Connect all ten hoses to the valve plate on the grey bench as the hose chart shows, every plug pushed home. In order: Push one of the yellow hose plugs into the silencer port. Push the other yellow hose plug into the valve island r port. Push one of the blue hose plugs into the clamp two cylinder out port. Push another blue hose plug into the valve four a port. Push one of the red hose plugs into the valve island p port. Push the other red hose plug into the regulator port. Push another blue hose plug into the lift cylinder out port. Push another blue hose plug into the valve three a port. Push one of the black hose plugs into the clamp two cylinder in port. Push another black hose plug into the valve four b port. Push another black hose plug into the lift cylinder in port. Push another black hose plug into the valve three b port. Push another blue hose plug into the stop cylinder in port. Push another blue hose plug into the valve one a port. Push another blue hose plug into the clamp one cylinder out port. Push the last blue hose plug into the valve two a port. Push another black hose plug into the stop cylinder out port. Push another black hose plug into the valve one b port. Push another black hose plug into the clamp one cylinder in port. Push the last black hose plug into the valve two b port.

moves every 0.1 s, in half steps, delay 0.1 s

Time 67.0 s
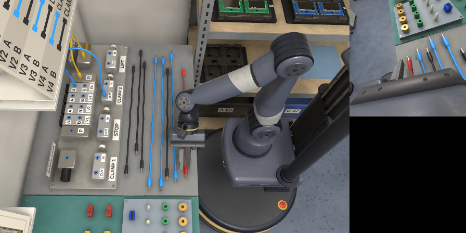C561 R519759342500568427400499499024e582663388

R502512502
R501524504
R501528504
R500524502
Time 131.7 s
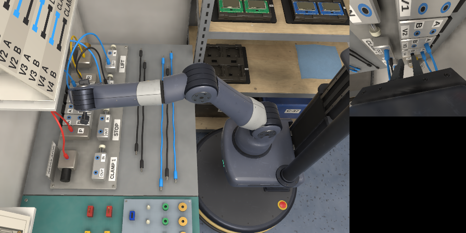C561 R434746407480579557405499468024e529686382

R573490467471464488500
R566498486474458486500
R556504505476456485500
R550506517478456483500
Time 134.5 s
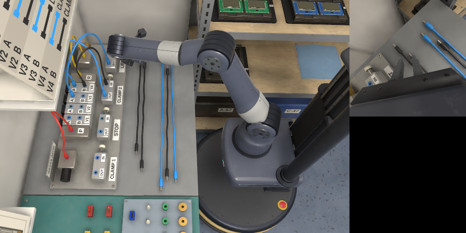C561 R474758458522583551592500461024e537682405

R500506546523454495500
R500506544523456497500
R501504538518464498500
R500502528514474502500
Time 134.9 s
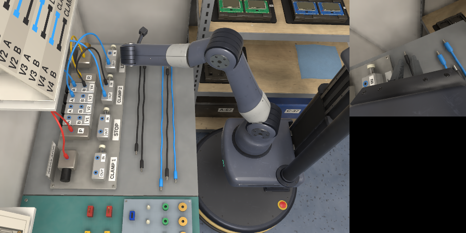C561 R474760469503571570600500496024e543678405

R500500514508486501500
hold
hold
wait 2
R498510502502498502500
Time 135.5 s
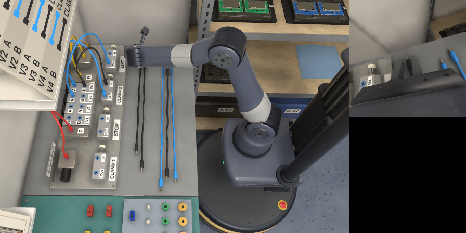C561 R473760471498569573600500503024e544677405

R496522501
R498526500
R500524500
R500516500
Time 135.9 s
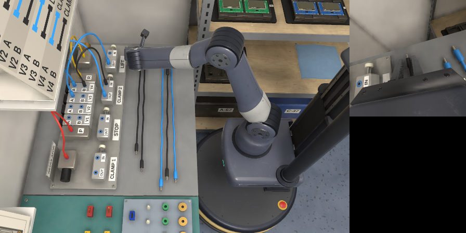C561 R473764471497568573600501503024e542678405

R500510500
hold
hold
R502498500500500500477
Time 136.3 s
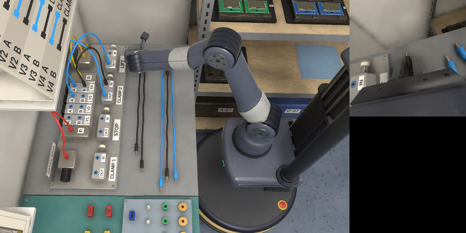C561 R473766471497568573600501503024e541679406

hold
hold
hold
hold
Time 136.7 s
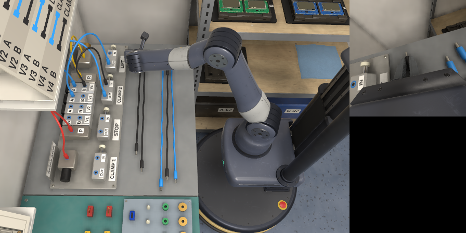C561 R473766471497568573600501504011e541679406

hold
R500492498492508501500
R496482498482516502500
R492476497474522501500
R488472496467528502500
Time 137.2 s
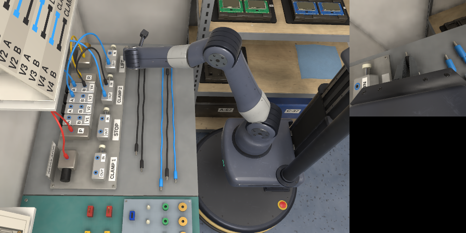C561 R472765471500573568600502497011e541679406

R483470494465530506500
R479472491465530508500
R479472493464530509500
R477474493466530512500
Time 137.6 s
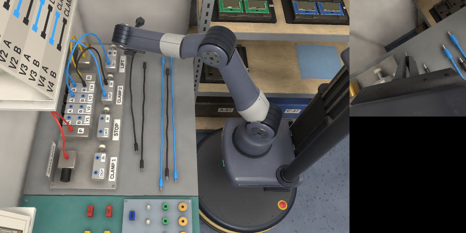C561 R468758470510588546597502475011e537683411

R477476493466530514500
R475476493466528514500
R475474493468528516500
R475476491469528520500
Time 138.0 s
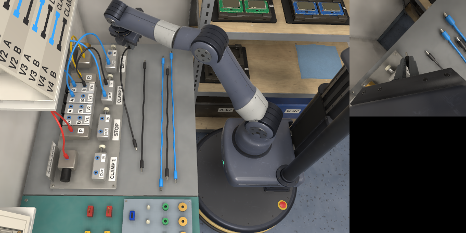C561 R462753468509598519589501454011e533690418

R475478491469528522500
R475480493469528522500
R473482492471528524500
R475486491472528527500
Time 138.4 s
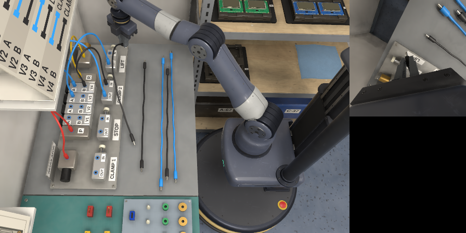C561 R456748466495600496576501436011e532694425

R475488491474526529500
R475490491476526529500
R477494491478528529500
R477500491478528531500
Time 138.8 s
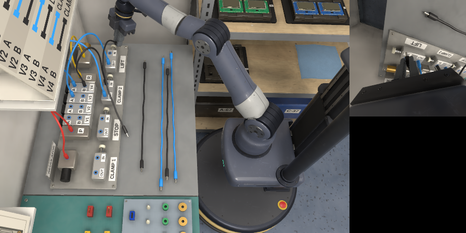C561 R450746464471594479561501421011e536691427

R477506493479528534500
R479510493481526534500
R483510494486522528500
R486508496491516521500
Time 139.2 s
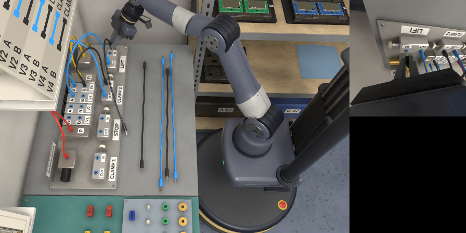C561 R445747463445579474543501410011e543686426

R492506497496510512500
hold
R502498498
hold
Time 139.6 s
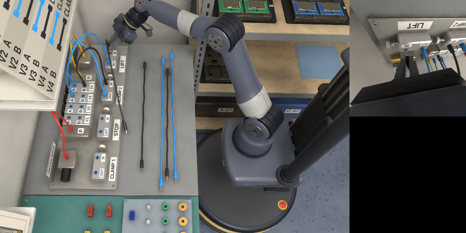C561 R443748462435572477535501406011e545684425

hold
hold
hold
hold
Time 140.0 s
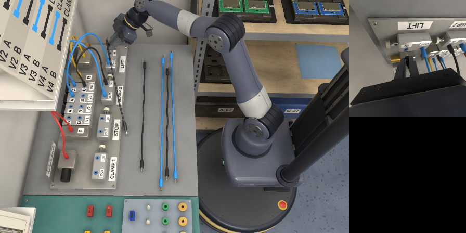C561 R443748462435573477535501406011e545684425

hold
R500498498
hold
hold
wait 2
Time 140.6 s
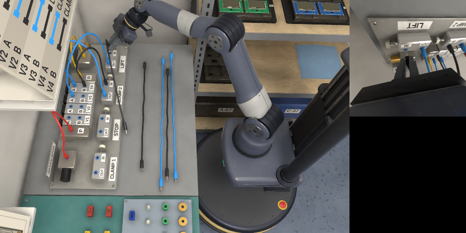C561 R443748462435573477535501406011e545684425

R502502498498500500500
R502504498496500498500
R502508500
R502510500
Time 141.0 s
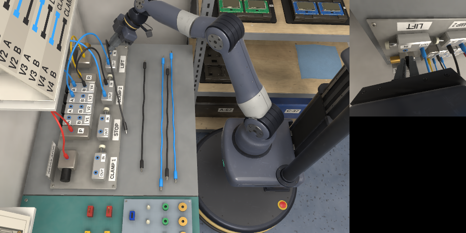C561 R443749462436573476535499406011e544684425

R502514500
R502516500
R502514498
R502510498
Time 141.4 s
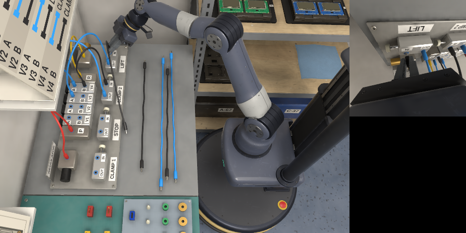C561 R443752462436572475535499406011e544685426

hold
hold
R502514498
R502524498
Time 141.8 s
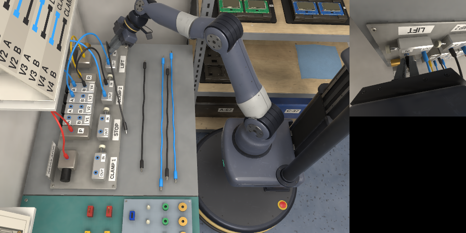C561 R443752462436573476535499406011e544685426

R502530498
R502536498
hold
R502526498
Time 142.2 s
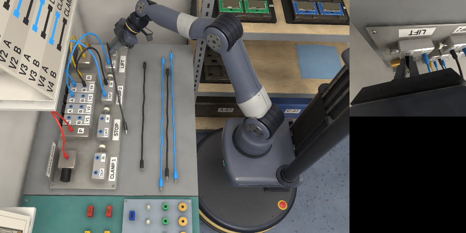C561 R443754462434571475535500406011e544685426

R502516498
R502504498
R502498498
R502494498
